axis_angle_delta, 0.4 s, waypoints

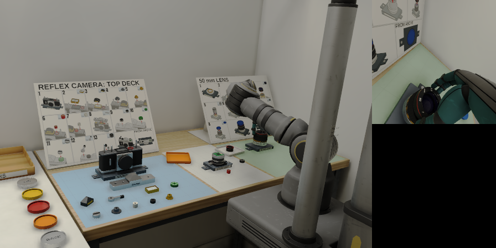R 519 -278 70, 1 1 -100, -18 -98 -1, 60, tips 10 3 104, 19 76 106, 2 75 105. Base. Camera -488 790 499, 80 -54 -28, -55 -84 6

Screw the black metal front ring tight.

position: -0.2 0.1 -0.3; rotation: 0.00 0.00 1.00 57.2; gripper: 6.2; thumb: 0.2 -0.1 0.0; index: -0.1 0.1 0.0; middle: 0.1 0.1 0.0
base: 0.0 0.0 0.0
